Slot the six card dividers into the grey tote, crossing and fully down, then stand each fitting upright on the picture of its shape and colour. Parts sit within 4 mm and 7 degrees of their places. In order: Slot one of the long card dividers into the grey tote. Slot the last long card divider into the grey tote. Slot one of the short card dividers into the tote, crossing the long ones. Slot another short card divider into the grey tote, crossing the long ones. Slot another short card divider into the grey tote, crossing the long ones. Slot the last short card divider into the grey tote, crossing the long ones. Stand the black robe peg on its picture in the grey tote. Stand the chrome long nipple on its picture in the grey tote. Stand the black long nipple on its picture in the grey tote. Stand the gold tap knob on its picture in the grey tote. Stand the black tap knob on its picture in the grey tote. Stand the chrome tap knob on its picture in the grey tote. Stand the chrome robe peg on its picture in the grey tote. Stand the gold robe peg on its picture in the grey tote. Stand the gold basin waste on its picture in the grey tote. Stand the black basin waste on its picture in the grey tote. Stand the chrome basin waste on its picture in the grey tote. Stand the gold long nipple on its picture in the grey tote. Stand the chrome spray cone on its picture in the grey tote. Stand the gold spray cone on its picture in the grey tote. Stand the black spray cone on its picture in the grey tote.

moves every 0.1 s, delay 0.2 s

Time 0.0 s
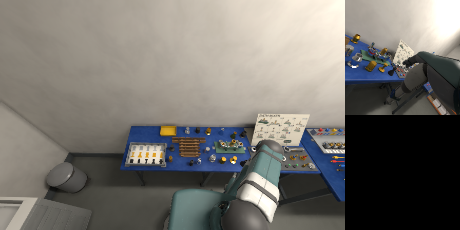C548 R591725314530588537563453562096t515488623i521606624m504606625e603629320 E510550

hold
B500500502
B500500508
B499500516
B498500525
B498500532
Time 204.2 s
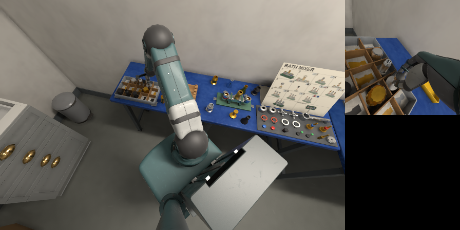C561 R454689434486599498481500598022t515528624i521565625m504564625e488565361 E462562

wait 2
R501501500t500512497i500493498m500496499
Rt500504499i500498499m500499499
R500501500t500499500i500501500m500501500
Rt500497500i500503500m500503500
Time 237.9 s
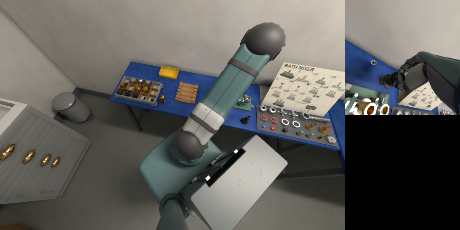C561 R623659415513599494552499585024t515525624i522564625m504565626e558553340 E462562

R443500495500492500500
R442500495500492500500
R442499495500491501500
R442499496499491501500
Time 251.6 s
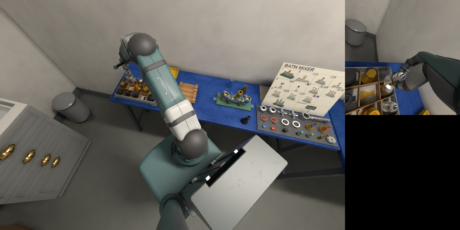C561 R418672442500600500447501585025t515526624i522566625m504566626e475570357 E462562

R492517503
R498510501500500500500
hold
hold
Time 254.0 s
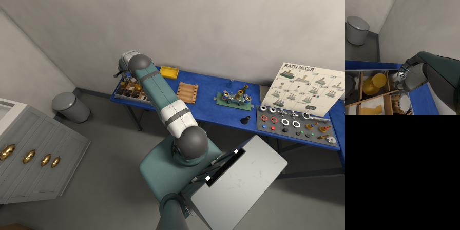C561 R409693445500600500445500584029t515523624i522568626m504568626e469592362 E462562

hold
hold
hold
R502486499
R506474497500501500500
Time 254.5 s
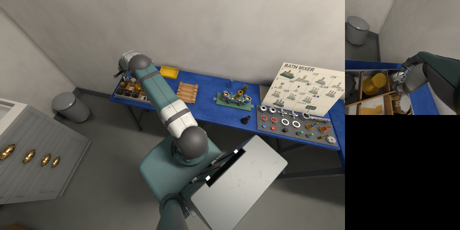C561 R409693445500600500445500584040t515519624i522574625m504574625e469592362 E462562

R520473488500502500500
R534482479500503500500
R543491474500504500500
R546497471499504500500
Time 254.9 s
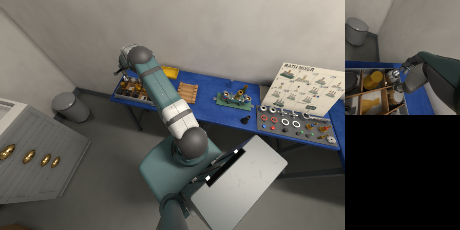C561 R415685442500600500447500585040t515519624i522574625m504574625e471582360 E462562

R548500470499504499500
R548501471499504499500
R548501471500505500500
R548500471500506500500
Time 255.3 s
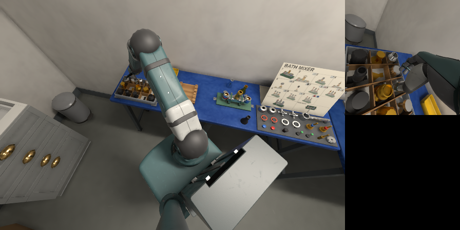C561 R432683431500600500451499587040t515519624i522574625m504574625e478565356 E462562

R549500471499506499500
R548500471499506499500
R548501472499506499500
R548501472499507499500
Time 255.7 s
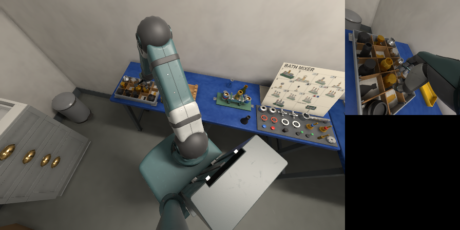C561 R454683417499600500459499591040t515519624i522574625m504574625e486555352 E462562

R546500473500507500500
R541500476500507500500
R531500482499505500500
R522501488499504499500
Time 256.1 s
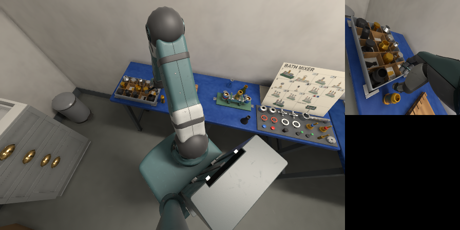C561 R473683404499600501469499595040t515519624i522574625m504574625e495548349 E462562

R512500494
hold
R501500500500500500500
hold
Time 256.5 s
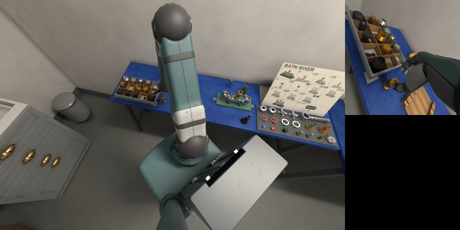C561 R481683400500600500473500596040t515519624i522574625m504574625e499546348 E462562

hold
R501506500t500505500i500495500m500495500
R502512500i499497500m500498500
R502515500i500497500m500497500
R501515499t500505499i500497499m500498499
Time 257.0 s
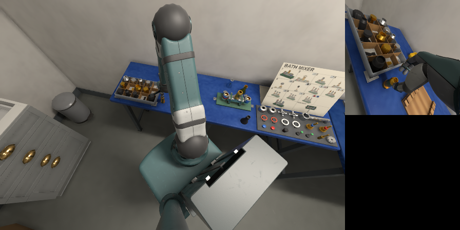C561 R481685400500600500473500596035t515521624i521572625m504572626e499547349 E462562

R500513500t499500500i500499500m500499500
R500511500t500499500m500499500
hold
R500502500
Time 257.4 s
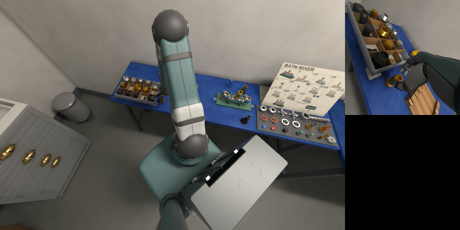C561 R481691400500600500474500596030t515525624i521570625m504570625e498552353 E462562

hold
hold
Rt500504500i500495500m500495500
hold
Rt500504500i500495500m500495500
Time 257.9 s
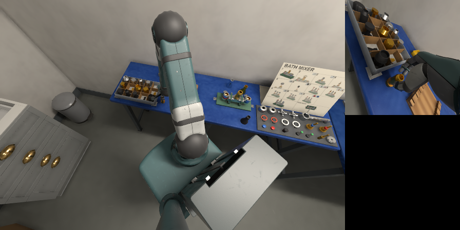C561 R481692400500600500474500596031t515524624i521570625m504570625e497553355 E462562

Rt500504500i500495500m500495500
Rt500504500i500495500m500495500
Rt500504500i500495500m500495500
Rt500504500i500494500m500495500
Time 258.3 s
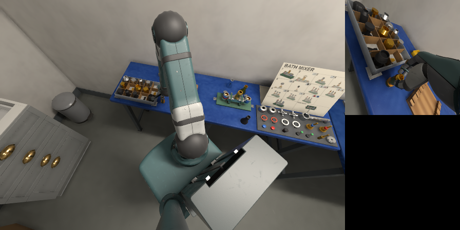C561 R481692400500600500474500596019t516529624i521563626m504563625e497553355 E462562

Rt500499500i500494500m500500499
Rt500506499i500497499m500498499
Rt501513496i499495497m500497498
R500498500
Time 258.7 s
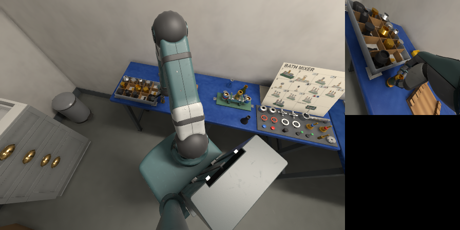C561 R481692400500600500474500596016t515529625i521558626m504560625e497553355 E462562

R500489501i500494498m500496499
R498478502t501510497i500493498m500495498
R494469506t500509498
R488465511500498500500i499492497
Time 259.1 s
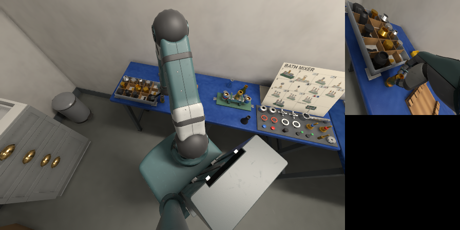C561 R481690399500600500474500596013t516532624i521560625m504561626e498552353 E462562

R480472520500496500500t501511497i499491497m501495498
R473483527500496500500t501514496i499490497
R471494529500496500500t501515495
R473501525500496500500
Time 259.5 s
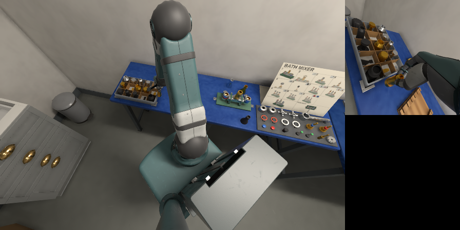C561 R475676406500600500470500595013t515531624i521559625m504559625e498544345 E462562

R481505517i499490496
R488506510500499500500
R495504505
hold
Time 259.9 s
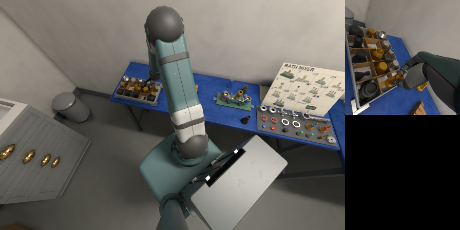C561 R466677415500600500466500594012t515532624i521559626m504559625e494547348 E462562

hold
hold
R499501499502499500500
R499502498503497499500
R499503498503496498500
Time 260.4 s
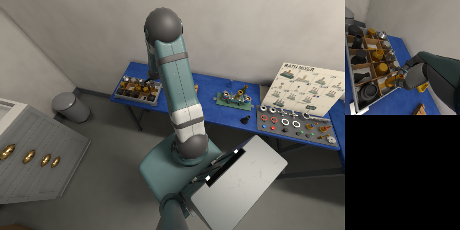C561 R465678416500600500466500594012t515532624i521559625m504559625e493549349 E462562

R500505497502497498500
R499511497502497499500
R499517498503497499500
R499521499
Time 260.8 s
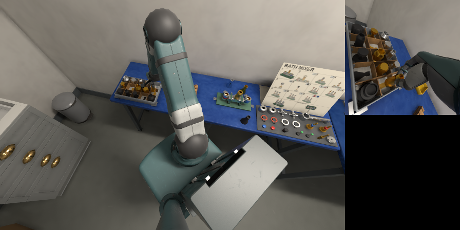C561 R465679416502600504461497592012t515532624i521559625m504559625e493550350 E462562

R500522500
R500517500
R500511500
R500505500
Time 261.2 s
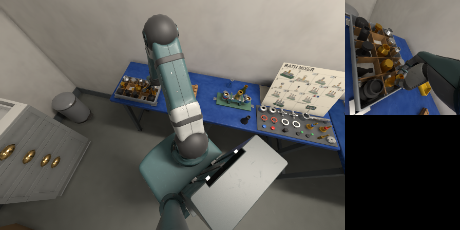C561 R464687415503600506459495591012t515532624i521559625m504559625e491556355 E462562

hold
hold
Rt501507498i500495498m500497499
Rt500499500i500499500m500499500
Rt500498500i500502500m500502500
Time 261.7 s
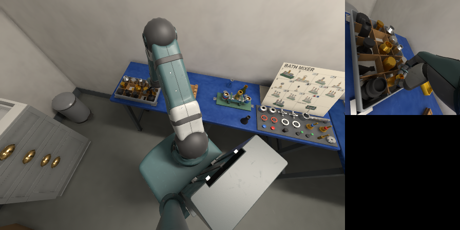C561 R464691415503600506459495591012t515532624i521559625m504559625e490558356 E462562

Rt500496500i500504500m500505500
R500501500t500493500i500509500m500510500
Ri500508500
R500500500t500498500i500505500m500505500
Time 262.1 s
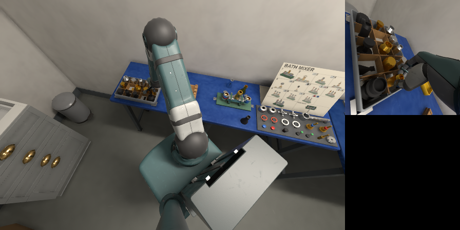C561 R464691415503600506459495591016t515529624i521561626m504560625e490558356 E462562

Rm500501500
hold
hold
R508490501500502500500t500497500i500503500m500503500
R519481503500504500500
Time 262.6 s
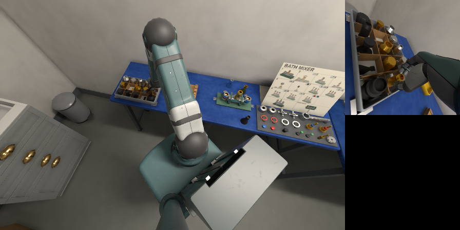C561 R464691415503600506459495591029t515525624i521569625m504569625e490558356 E462562

R534482505499508500500
R546490507499510500500
R553496509499512500500
R556499509499513500500
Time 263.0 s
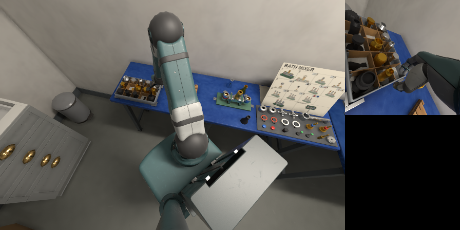C561 R474685417503600505466496594035t515522624i521572626m504572625e495553354 E462562

R557500509500513500500
R558500509500513500500
R558500509499513500500
R558500509499513500500
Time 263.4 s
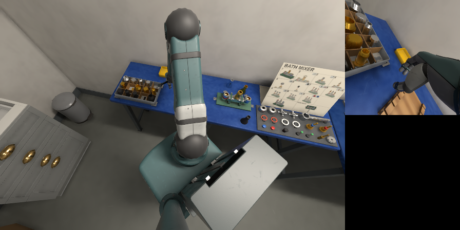C561 R497684420503600504485496599035t515522624i521572626m504572625e506552355 E462562

R557500509500513500500
R558500509500513500500
R558500509500512500500
R558500509500512500500
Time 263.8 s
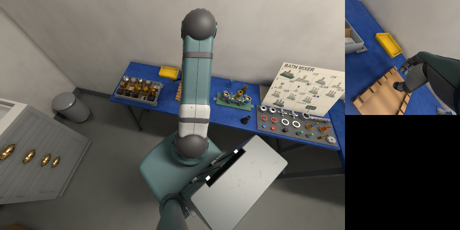C561 R521685424503600503504497600035t515522624i521572626m504572625e518552356 E462562

R557500508500512500500
R557500508499511500500
R558500508499511500500
R558500508500511500500
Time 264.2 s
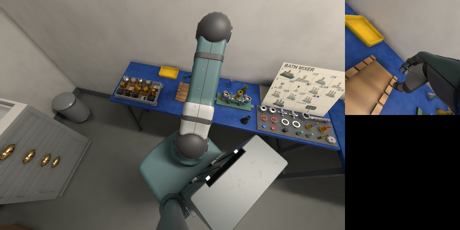C561 R544685427502600502522498598035t515522624i521572626m504572625e529555357 E462562

R557500508500511500500
R557499508500510500500
R557499507500510500500
R557499507500509500500
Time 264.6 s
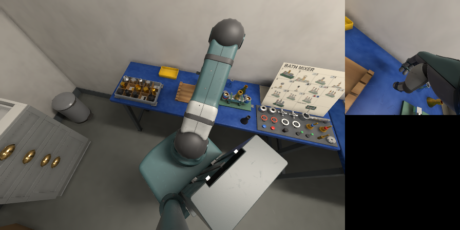C561 R568685431501600500537499593035t515522624i521572626m504572625e540559357 E462562

R557500508500509500500
R556500508500509500500
R553500507500508500500
R547500506500507500500
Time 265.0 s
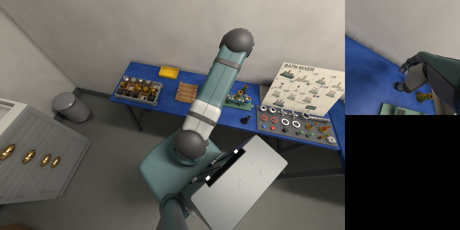C561 R592685434500600500549500587035t515522624i521572626m504572625e550565356 E462562

R536500504501505500500
R525499503501503499500
R513499501
hold
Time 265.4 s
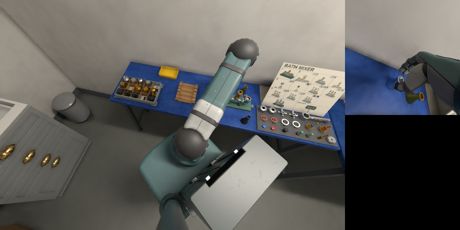C561 R609685437500600500557500582035t515522624i521572626m504572625e558573356 E462562

R501500500500500500500
hold
hold
R503505499500501500500
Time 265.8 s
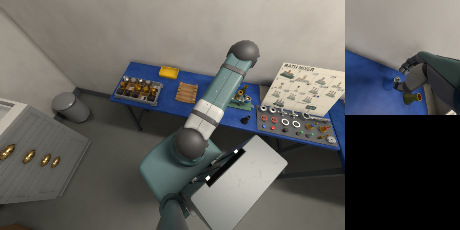C561 R612684437500600500557500582035t515522624i521572626m504572625e560575356 E462562

R507511499
R506514500500501500500
R503515500
R500514499
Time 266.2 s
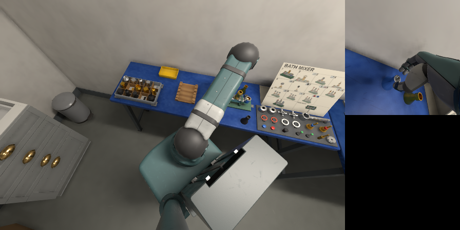C561 R613687437500600500558500582035t515522624i521572626m504572625e560577356 E462562

R500511499
R500506500
hold
hold
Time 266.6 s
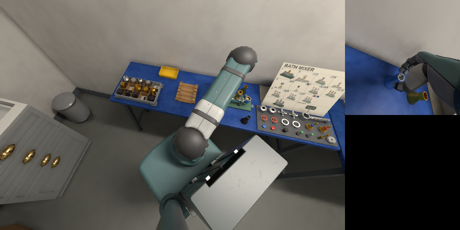C561 R613693437500600500558500581035t515522624i521572626m504572625e562581357 E462562

R500500500
Rt500505500i500495500m500495500
hold
Rt500505500i500494500m500495500
Rt500504500i500494500m500495500
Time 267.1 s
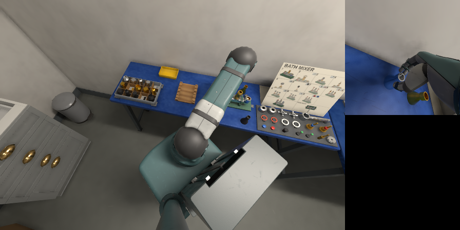C561 R614693437500600500558500581030t515524624i521570626m504570625e562581358 E462562

Rt500503500i500494500m500495500
Rt500503500i500494500m500495500
Rt500499500i500499500m500495500
Rt499500500i500498499m500499500
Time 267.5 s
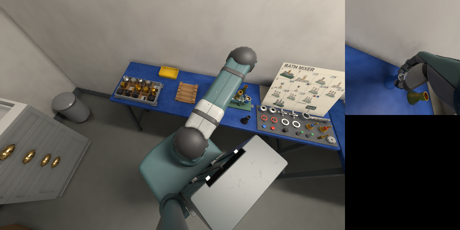C561 R614693437500600500558500581021t516528624i521564626m504564625e562581358 E462562

Rt500507498i500495498m500499499
Rt501513497i500492498m500498499
R499498500m500497499
R497487500i499492498
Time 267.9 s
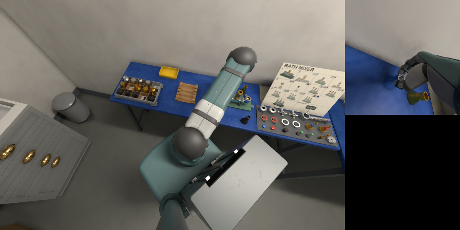C561 R614693437500600500558500581019t515528624i521561625m504562625e562581358 E462562

R493475500500499500500t501511497i499491497m500496498
R482468499500497500500t501512497
R469469498500496500500
R458476498500494500500t502515496i499490497
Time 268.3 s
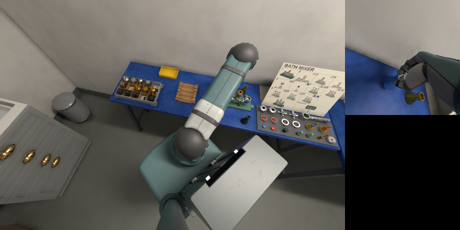C561 R611686437500600500557500582017t515529624i521561626m504562625e560577357 E462562

R452484498500493500500t502516495i499489496m501496498
R448491498500493500500
R446496498499492501500
R445499498499492501500m500495498
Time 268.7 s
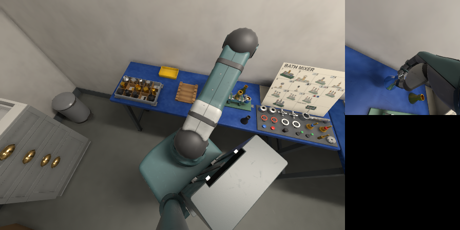C561 R596678436501600501551499586017t515529624i521561626m504562625e552564354 E462562

R445500498500491500500
R444500498500491500500
R444500497500491500500
R444499498500490500500
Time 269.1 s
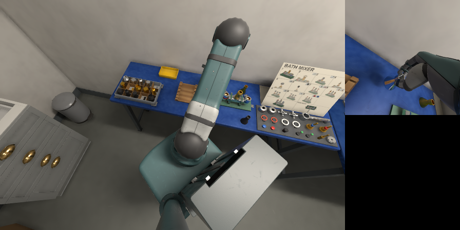C561 R571677435501600501538499592017t515530624i521561625m504562625e542557354 E462562

R444499498499490500500
R443500498499490501500
R443500498500490501500
R444500498500490500500
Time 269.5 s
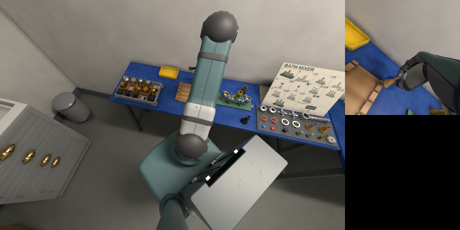C561 R548677434501600500525500597017t515530624i521561625m504562625e532553354 E462562

R444500497500489500500
R444500497500489500500
R443500497500489501500
R443499498500489501500
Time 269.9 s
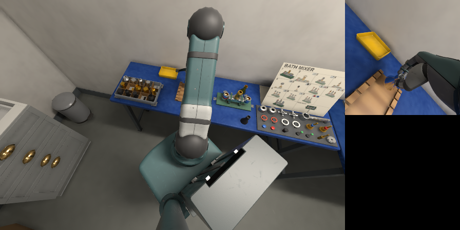C561 R525677433501600500509500600017t515530624i521561625m504562625e522551355 E462562

R443499497500489500500
R444499497500489500500
R445500497500490501500
R446501497500490501500
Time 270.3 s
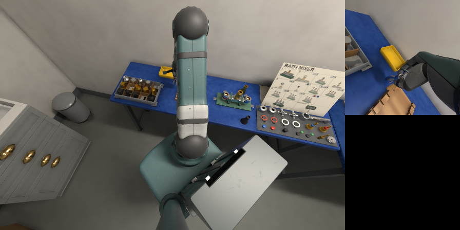C561 R502677432500600500493500600017t515530624i521561625m504562625e512551355 E462562

R448501497500490500500
R453502497500491500500
R458503497500492500500
R468504498500494500500
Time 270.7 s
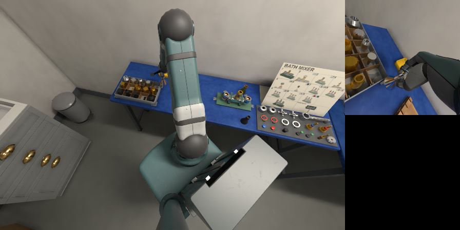C561 R480677431500600500478500598017t515530624i521561625m504562625e502552354 E462562

R479505499500497500500
R489504499500499501500
hold
hold
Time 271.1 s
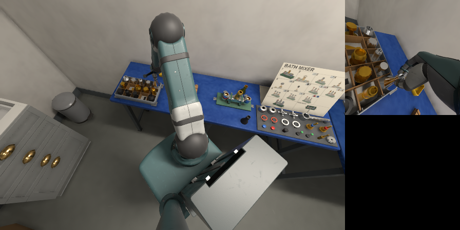C561 R468679430500600500471500596017t515530624i521561625m504562625e496554355 E462562

hold
R500508500
R501518500500501501500
R501524500
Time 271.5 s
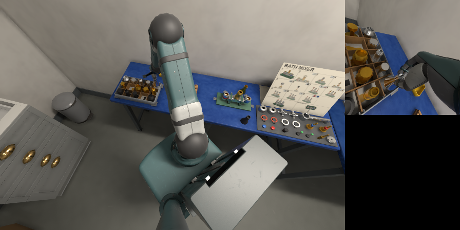C561 R468680430500600500471500596017t515530624i521561625m504562625e495555355 E462562

R500525500
R500520500
R500514500
R500506500500500500500
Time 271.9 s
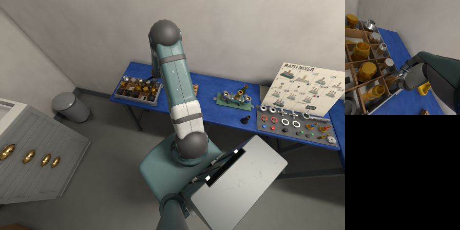C561 R468690430499600500472500596017t515530624i521561625m504562625e494561360 E462562

R500502500
hold
hold
Rt502512497i500492498m500497499
Rt501504499i500497499m500499500
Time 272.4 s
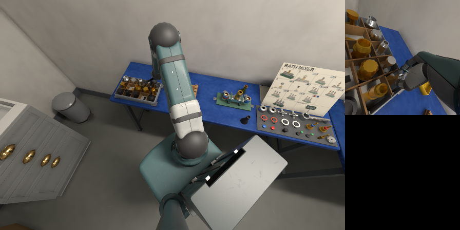C561 R468692430499600500472500596017t515529624i521561625m504561625e493563361 E462562

Rt500499500i500501500m500501500
Rt500497500i500503500m500503500
Rt500495500i500505500m500505500
Rt500493500i500510500m500508500
Rt500496500i500507500
